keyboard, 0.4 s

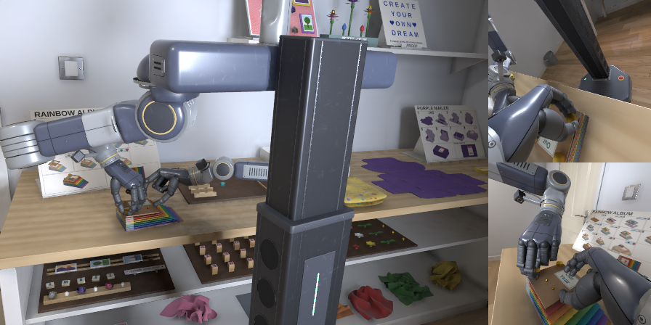R -250 485 1119, -58 73 -36, -80 -43 41, 33, tips 15 23 124, 24 70 125, 7 71 126, -10 40 66, -22 39 59. L -302 493 1047, 0 100 0, -97 0 26, 12, tips 17 -34 124, 23 -60 124, 5 -61 124, -10 -43 56, -22 -42 51. Base. Camera 556, 2 30 95, 100 -6 0

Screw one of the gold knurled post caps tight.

R> z11 thumb 0 1 0 L> e48 x12 thumb -3 -1 0 index 1 -1 0 ring 0 -1 -1
